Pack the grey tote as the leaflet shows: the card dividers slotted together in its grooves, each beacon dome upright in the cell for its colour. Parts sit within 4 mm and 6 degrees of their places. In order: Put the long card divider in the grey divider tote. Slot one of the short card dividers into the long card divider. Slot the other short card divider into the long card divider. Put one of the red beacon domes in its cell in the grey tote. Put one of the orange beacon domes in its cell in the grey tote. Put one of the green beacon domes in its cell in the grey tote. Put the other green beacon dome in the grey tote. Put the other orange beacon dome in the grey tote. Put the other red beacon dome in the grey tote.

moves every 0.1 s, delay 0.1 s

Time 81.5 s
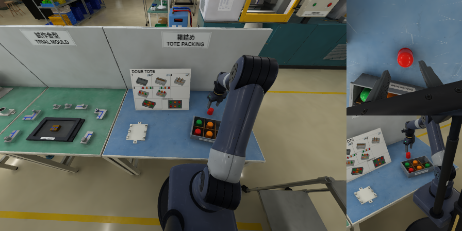C554 R572659388500600499595501532060e555550322

hold
hold
hold
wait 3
R500508498
R499518497
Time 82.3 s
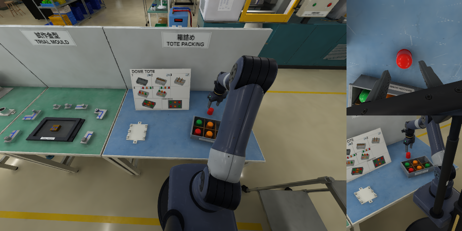C553 R573659388500600500595500532060e555550322

R499523498
R500523499500500500492
R500518499
R500512499
R500506499
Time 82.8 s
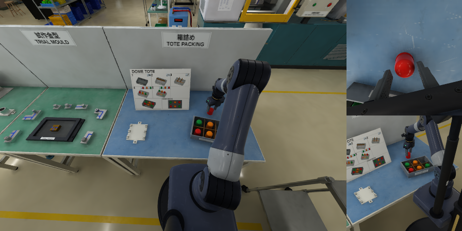C554 R572670388500600499595500532052e556555327

hold
hold
R500499499500500500460
R500499499500500500460
R500499499500500500460
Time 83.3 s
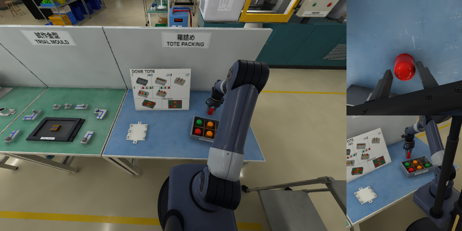C553 R572672388500600499595500532046e556555328

R500499499500500500460
hold
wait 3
R501488499
R501477498
R502467493501499500500
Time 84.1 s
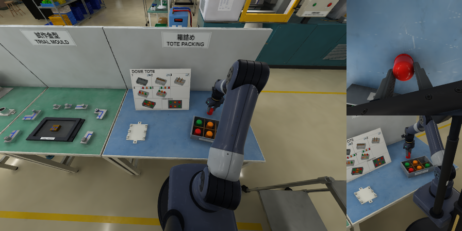C554 R572670388500600499595500532038e556554327

R503462485500498500500
R507466473500497500500
R510476463500497500500
R512485456500497500500
R512492453499497500500
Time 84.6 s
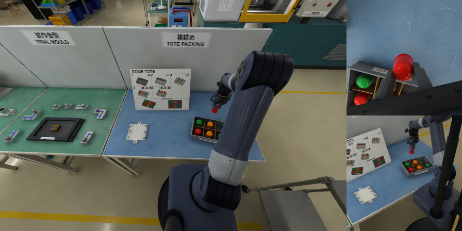C553 R575654377500600500594500535038e555542313

R512497453499497500500
R512500456
R509503465500498500500
R506504475
R503503486
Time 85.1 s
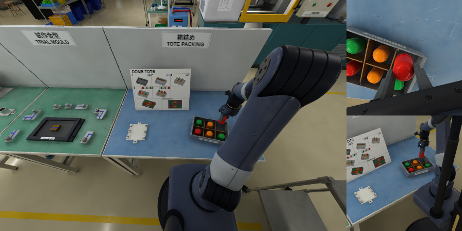C553 R581652354500600500592500540038e556534299

hold
hold
hold
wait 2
R501500500
hold
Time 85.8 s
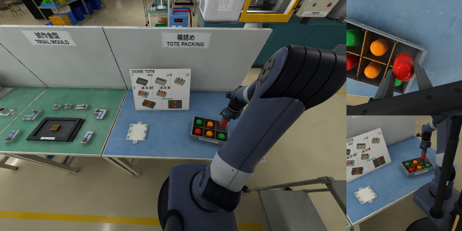C553 R582653351500600500592500540038e556533297

hold
R500500500
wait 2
R501509499
R502519499
R502527499
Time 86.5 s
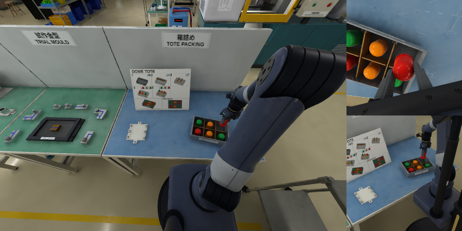C553 R582655351500600500592500540038e557534298

R501529499
R500525499
R499519499
R499513500
R500508500
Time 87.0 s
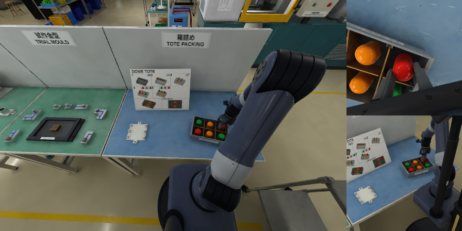C553 R583668351500600500592500540038e561540307

R500504499
hold
hold
hold
R500499500500500500510
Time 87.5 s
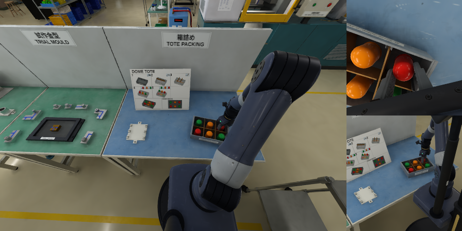C553 R582671351500600500592500540038e562541309

R500499500500500500507
hold
hold
R500494499
R500482499
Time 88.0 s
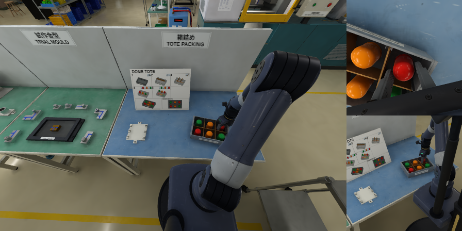C553 R582671351500600500592500540045e562541309

R500468499
R500457500
R500450500500500500540
R500448499499500500540
R500456499499500500540
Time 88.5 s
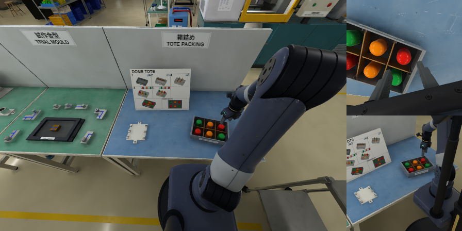C553 R583650351500600500592500540056e556533297

R500470500500500500540
R500485500500500500540
R500495500500500500532
hold
hold
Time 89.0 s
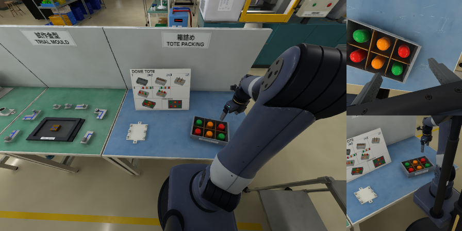C553 R583638351500600500592500540101e552530289

hold
hold
hold
hold
hold
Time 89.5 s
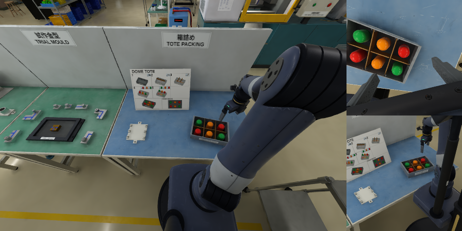C553 R583638351500600500592500540110e552530289

hold
hold
hold
hold
hold
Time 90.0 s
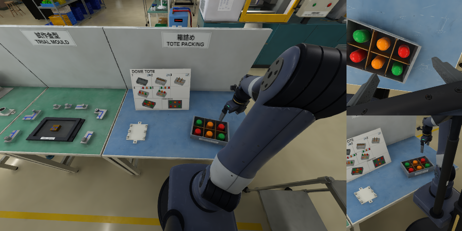C553 R583638351500600500592500540110e552530289

done
